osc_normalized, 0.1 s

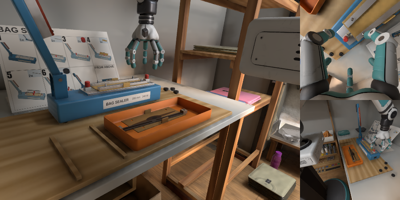R 642 25 153, -1 0 -100, 100 -5 -1, 121, tips 0 -71 147, 63 -21 147, 40 55 147, -40 55 147, -64 -21 147. Base. Camera 34 494 264, 72 -61 -33, -63 -78 6

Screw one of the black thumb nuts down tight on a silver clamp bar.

[0.044, -0.098, -0.002, 0.014, -0.004, -0.016, -0.30, 0.000, 0.015, 0.000, -0.020, 0.008, 0.000, -0.010, -0.020, 0.002, 0.017, -0.021, 0.001, 0.018, 0.005, 0.002, 0.000, 0.000, 0.000]
